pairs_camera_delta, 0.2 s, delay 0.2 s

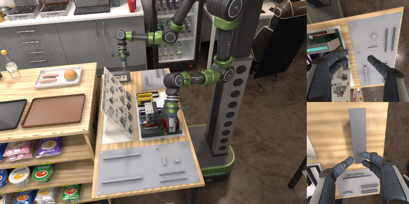R -214 -254 1752, 0 71 70, -12 -69 71, 18, tips 0 -18 146, 12 17 146, -12 17 147. L 95 115 1198, 4 75 65, -13 65 -75, 46, tips 0 32 145, 12 -31 146, -12 -31 147. Base. Camera 1068, -4 -75 -65

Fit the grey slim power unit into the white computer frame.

R: position x=-40 y=+5 z=+11 rotation rx=-0.8 ry=+1.5 rz=-0.7 grip=+44 thumb thumb_x=+0 thumb_y=-22 thumb_z=+0 index index_x=+0 index_y=+22 index_z=+0 middle middle_x=+0 middle_y=+22 middle_z=+0 | L: position x=-1 y=+0 z=+1 rotation rx=-0.1 ry=+0.0 rz=+0.0 grip=+1 thumb thumb_x=+0 thumb_y=-1 thumb_z=+0 index index_x=+0 index_y=+0 index_z=+0 middle middle_x=+0 middle_y=+0 middle_z=+0 | base forward=+0 left=+0 turn_left=+0.0
